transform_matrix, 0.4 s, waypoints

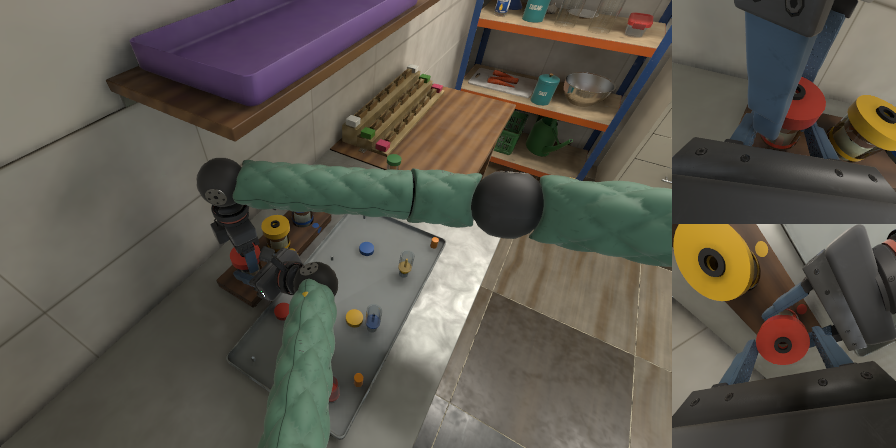R 1042 -72 102, -1 0 -100, -92 39 1, 76. L 1040 -73 60, 93 0 -37, 0 -100 0, 56. Base. Camera 599 232 725, 37 -57 -73, -84 -54 -1
right matrix: -0.394 -0.919 -0.005 1.042 -0.919 0.394 0.003 -0.072 -0.001 0.006 -1.000 0.102; gripper: 0.076
left matrix: 0.373 0.002 0.928 1.040 0.004 -1.000 0.000 -0.073 0.928 0.004 -0.373 0.060; gripper: 0.056
base: 0.000 0.000 0.000

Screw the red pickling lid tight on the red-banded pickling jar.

right matrix: 0.444 -0.896 -0.002 1.042 -0.896 -0.444 0.003 -0.073 -0.004 0.000 -1.000 0.102
left matrix: 0.372 0.003 0.928 1.040 0.005 -1.000 0.001 -0.073 0.928 0.005 -0.372 0.059; gripper: 0.046
